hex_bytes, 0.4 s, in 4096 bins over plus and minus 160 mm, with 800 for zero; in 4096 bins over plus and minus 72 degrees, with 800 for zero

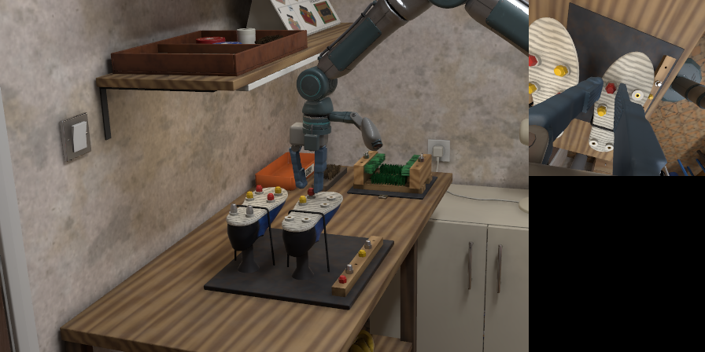R 94 558 1756, -4 100 2, 93 5 -35, 23. Camera 1557, -1 29 96, 100 5 0

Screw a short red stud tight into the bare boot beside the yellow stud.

8427CD891803840416BD8
